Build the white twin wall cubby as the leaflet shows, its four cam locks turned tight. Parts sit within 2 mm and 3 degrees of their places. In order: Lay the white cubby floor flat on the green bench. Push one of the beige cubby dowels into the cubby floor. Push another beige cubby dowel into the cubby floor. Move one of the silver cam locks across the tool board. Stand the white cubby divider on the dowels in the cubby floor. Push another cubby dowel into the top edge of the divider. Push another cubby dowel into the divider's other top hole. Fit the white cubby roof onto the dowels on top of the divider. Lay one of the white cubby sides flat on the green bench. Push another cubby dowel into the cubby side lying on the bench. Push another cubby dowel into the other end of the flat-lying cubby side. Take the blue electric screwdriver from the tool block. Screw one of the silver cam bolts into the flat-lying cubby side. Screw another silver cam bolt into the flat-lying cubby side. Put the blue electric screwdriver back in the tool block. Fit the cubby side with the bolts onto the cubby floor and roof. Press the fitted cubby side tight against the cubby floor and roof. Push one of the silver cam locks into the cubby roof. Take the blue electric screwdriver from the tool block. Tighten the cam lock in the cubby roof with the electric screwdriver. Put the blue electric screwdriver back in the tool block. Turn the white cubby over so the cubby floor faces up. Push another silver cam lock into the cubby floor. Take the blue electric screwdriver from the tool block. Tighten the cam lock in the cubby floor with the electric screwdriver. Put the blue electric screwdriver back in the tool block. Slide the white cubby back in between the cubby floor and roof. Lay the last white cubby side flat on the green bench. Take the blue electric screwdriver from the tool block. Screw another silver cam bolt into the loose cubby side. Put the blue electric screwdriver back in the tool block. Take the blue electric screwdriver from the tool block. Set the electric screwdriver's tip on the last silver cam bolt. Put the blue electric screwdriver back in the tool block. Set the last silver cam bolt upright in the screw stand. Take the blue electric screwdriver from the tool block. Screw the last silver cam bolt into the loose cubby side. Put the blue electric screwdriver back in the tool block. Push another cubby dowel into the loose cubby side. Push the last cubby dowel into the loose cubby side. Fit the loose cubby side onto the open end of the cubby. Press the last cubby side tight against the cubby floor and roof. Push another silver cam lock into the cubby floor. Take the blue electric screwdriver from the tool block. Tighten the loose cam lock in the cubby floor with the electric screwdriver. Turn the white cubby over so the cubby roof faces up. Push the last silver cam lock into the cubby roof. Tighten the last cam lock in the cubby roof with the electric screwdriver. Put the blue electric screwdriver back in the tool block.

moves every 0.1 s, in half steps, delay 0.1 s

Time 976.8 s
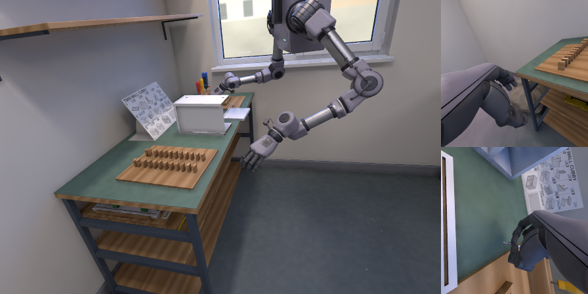C528 R475640684486588546407503464000t516537608i521552609m505545564r488542558l472539552e583587664 L514634463457590511567524570065t515494624i524413625m505413625r486414622l464413609e627569476

R504500506507514505500
R503500508506514507500
R505502509508514508500
R504502506508514506500
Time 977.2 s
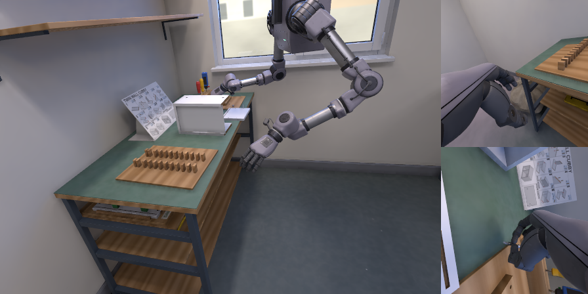C528 R476640686487585552403500475000t516537608i521552609m505545564r488542558l472539552e585588660 L514634463457590511567524570065t515494624i524413625m505413625r486414622l464413609e627569476

R503500508508514506500
R502500510508514508500
R504500510506514507500
R505500509507514505500
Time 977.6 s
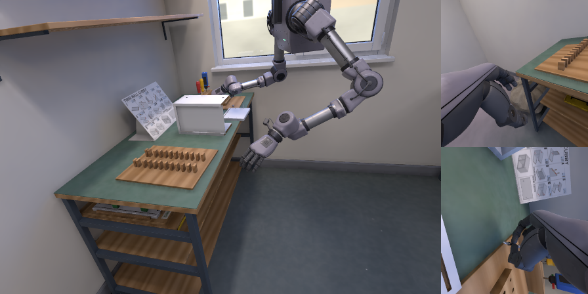C528 R477640688489581557401497485000t516537608i521552609m505545564r488542558l472539552e585589657 L514634463457590511567524570065t515494624i524413625m505413625r486414622l464413609e627569476

R503500508508512506500
hold
hold
hold
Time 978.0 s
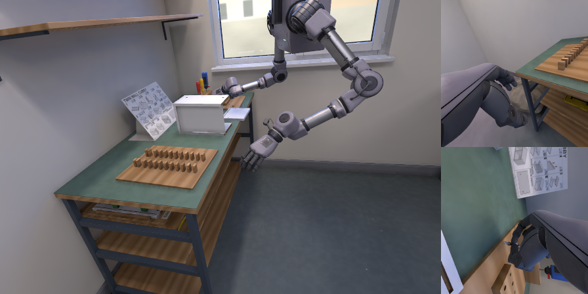C528 R477639689490579561401495490000t516537608i521552609m505545564r488542558l472539552e585590655 L514634463457590511567524570065t515494624i524413625m505413625r486414622l464413609e627569476

R502500505503506503500
R502500510505510504500
R504500510507512505500
R504498510508512508500
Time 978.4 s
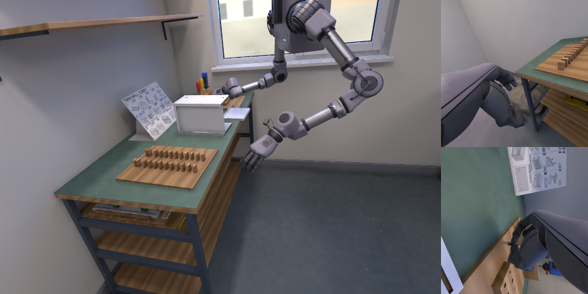C528 R478639691491577563400492496000t516537608i521552609m505545564r488542558l472539552e585590655 L514634463457590511567524570065t515494624i524413625m505413625r486414622l464413609e627569476

R506500511508510508500
R505500513507510505500
R505500513507510505500
R504498512506508507500
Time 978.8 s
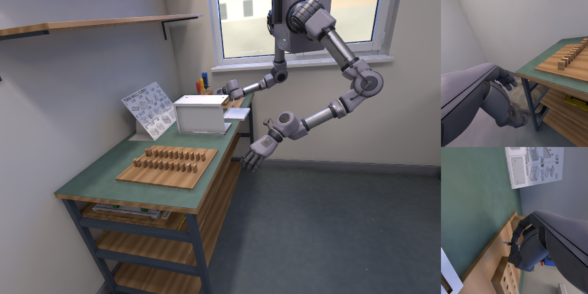C528 R479639693493573568401488503000t516537608i521552609m505545564r488542558l472539552e585590654 L514634463457590511567524570065t515494624i524413625m505413625r486414622l464413609e627569476

R507500514506506507500
R507500516506506507500
R508500518507506505500
R507498520507504505500
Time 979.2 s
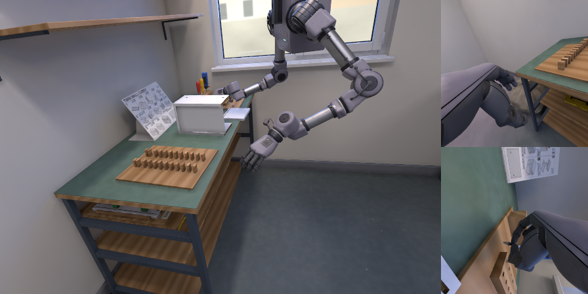C528 R480639697493570571402483507000t516537608i521552609m505545564r488542558l472539552e586590656 L514634463457590511567524570065t515494624i524413625m505413625r486414622l464413609e627569476

R510498524505500504500
R512500524505496504500
R513500527505494504500
R512498529505494504500
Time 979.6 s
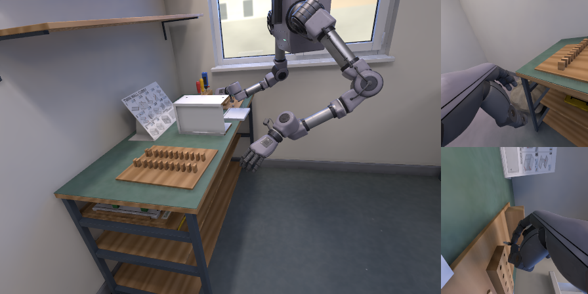C528 R482639702489567574402479504000t516537608i521552609m505545564r488542558l472539552e589588661 L514634463457590511567524570065t515494624i524413625m505413625r486414622l464413609e627569476

R512496529505494504500t500503499
R514498529505492504500
R514500529505492504500
R514500529505494504500
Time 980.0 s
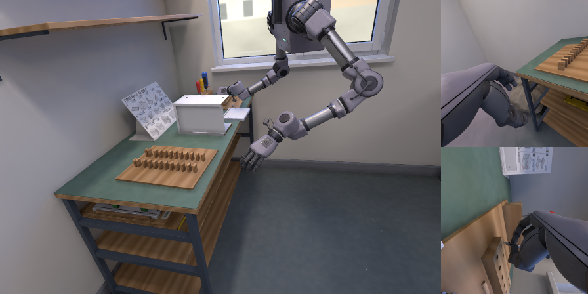C528 R485638709483564575403476499000t516537608i521552609m505545564r488542558l472539552e592584668 L514634463457590511567524570065t515494624i524413625m505413625r486414622l464413609e627569476

R512498529505494504500
R512498529505492504500
R513498531505492504500
R513498531505492504500
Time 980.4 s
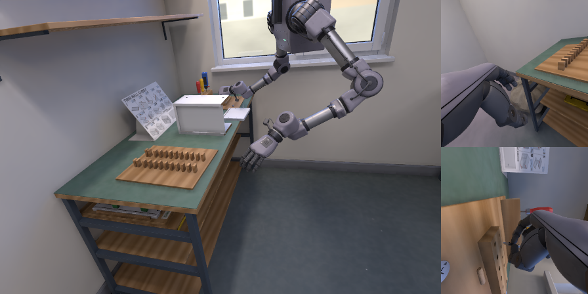C528 R487637715478560577404473493000t516537608i521552609m505545564r488542558l472539552e594579675 L514634463457590511567524570065t515494624i524413625m505413625r486414622l464413609e627569476

R514498529505492504500
R514498529505494504500
R514500529503494503500
R512498529503492503500
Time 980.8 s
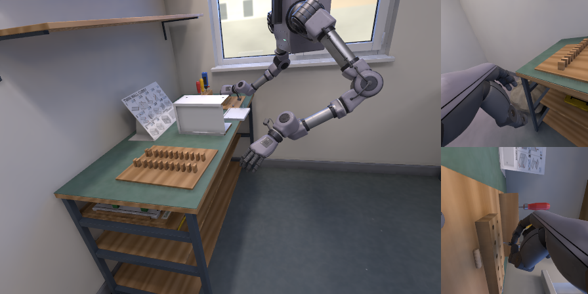C528 R490637721472557577405471487000t516537608i521552609m505545564r488542558l472539552e595574682 L514634463457590511567524570065t515494624i524413625m505413625r486414622l464413609e627569476

R512498529505492504500
R514498529505492504500
R514500529505494504500
R513498531505494504500
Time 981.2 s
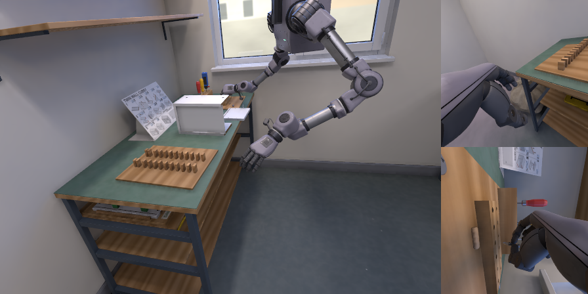C528 R493637728466553577407469481000t516537608i521552609m505545564r488542558l472539552e595570688 L514634463457590511567524570065t515494624i524413625m505413625r486414622l464413609e627569476

R512498529505492504500
R512498529505492504500
R514498529503494503500
R512500529503494503500
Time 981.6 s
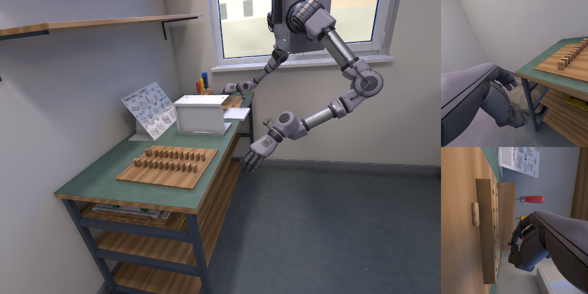C528 R495636734460550577409466475000t516537608i521552609m505545564r488542558l472539552e595566692 L514634463457590511567524570065t515494624i524413625m505413625r486414622l464413609e627569476

R511502526504494502500
R508504518504496502500
R504508510
R503512503
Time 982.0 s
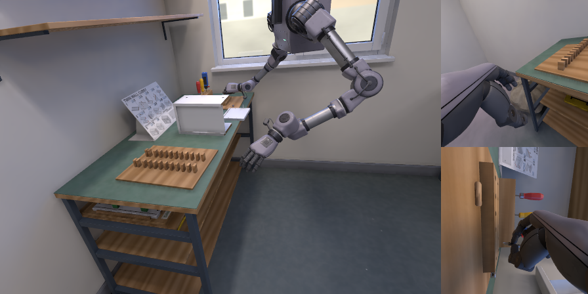C528 R497637738457547577411466471000t516537608i521552609m505545564r488542558l472539552e593565693 L514634463457590511567524570065t515494624i524413625m505413625r486414622l464413609e627569476

R500508500500500500500
hold
hold
hold
hold
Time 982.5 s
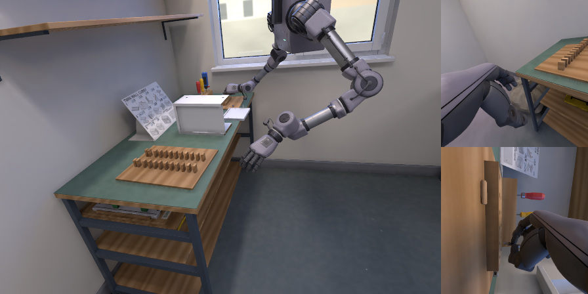C528 R497638738457547577411466471000t516537608i521552609m505545564r488542558l472539552e593565693 L514634463457590511567524570065t515494624i524413625m505413625r486414622l464413609e627569476

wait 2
R502502501
R502506501
R503506499
R501506498
R502506501
